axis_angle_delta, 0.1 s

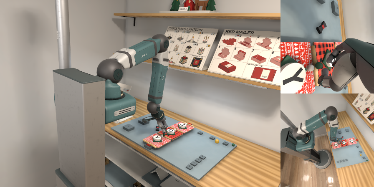R 501 -6 947, 19 -40 -90, 84 54 -6, 9, tips 17 30 107, 18 65 108, 6 44 74. Base. Camera -484 -718 1582, 68 66 -30, 71 -70 5

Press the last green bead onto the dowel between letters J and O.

position: 0.1 -0.1 1.3; rotation: 0.79 -0.05 0.61 0.1; gripper: 1.3; thumb: 0.0 -0.5 0.0; index: -0.1 0.4 -0.1; middle: 0.0 0.0 0.0
